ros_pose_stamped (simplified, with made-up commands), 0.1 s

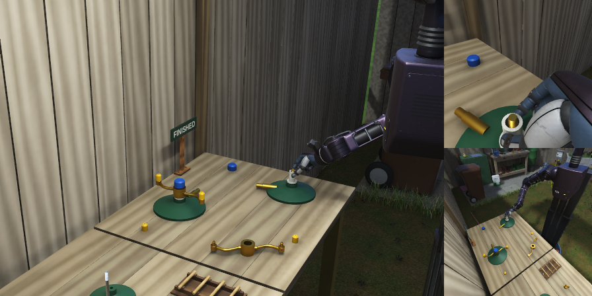R 379 -392 78, 60 21 -77, 32 -95 -2, 8, tips 12 25 104, 13 54 105, 5 38 53, -8 35 47, -18 35 43. Base. Camera 185 1286 849, 24 -89 -38, -96 -27 3
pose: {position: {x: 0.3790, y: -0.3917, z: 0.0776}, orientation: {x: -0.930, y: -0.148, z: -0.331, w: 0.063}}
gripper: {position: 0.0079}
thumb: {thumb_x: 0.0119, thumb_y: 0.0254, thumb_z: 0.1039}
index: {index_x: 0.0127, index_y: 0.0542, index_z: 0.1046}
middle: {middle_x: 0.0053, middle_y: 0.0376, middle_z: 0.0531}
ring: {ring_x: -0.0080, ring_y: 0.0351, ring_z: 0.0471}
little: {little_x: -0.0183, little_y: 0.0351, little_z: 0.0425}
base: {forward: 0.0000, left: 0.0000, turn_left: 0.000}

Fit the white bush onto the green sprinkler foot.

pose: {position: {x: 0.3795, y: -0.3922, z: 0.0741}, orientation: {x: -0.930, y: -0.148, z: -0.330, w: 0.062}}
gripper: {position: 0.0000}
thumb: {thumb_x: 0.0137, thumb_y: 0.0402, thumb_z: 0.0993}
index: {index_x: 0.0149, index_y: 0.0399, index_z: 0.0999}
ring: {ring_x: -0.0081, ring_y: 0.0348, ring_z: 0.0475}
little: {little_x: -0.0179, little_y: 0.0347, little_z: 0.0428}
base: {forward: -0.0001, left: -0.0001, turn_left: 0.000}
